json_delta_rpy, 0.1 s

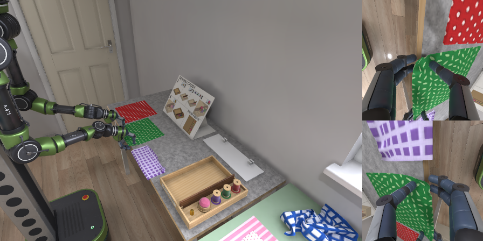R 506 -96 6, 43 0 -90, -90 -1 -43, 24, tips 0 -21 146, 12 20 147, -12 20 147. L 505 112 5, 43 0 -90, 90 0 43, 25, tips 0 22 145, 12 -20 146, -12 -20 147. Base. Camera 279 -1093 837, 42 72 -56, 86 -50 0

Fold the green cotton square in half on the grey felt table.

{"right": {"position": {"x": -0.8, "y": -0.3, "z": -0.2}, "rotation": {"roll": 0.2, "pitch": -1.1, "yaw": 0.0}, "grip": 0.16}, "left": {"position": {"x": -0.9, "y": -0.1, "z": -0.1}, "rotation": {"roll": -0.1, "pitch": -1.1, "yaw": 0.0}, "grip": 0.15, "thumb": {"thumb_x": 0.0, "thumb_y": -3.2, "thumb_z": -1.0}, "index": {"index_x": 0.0, "index_y": 2.0, "index_z": -0.5}, "middle": {"middle_x": 0.0, "middle_y": 2.1, "middle_z": -1.0}}}
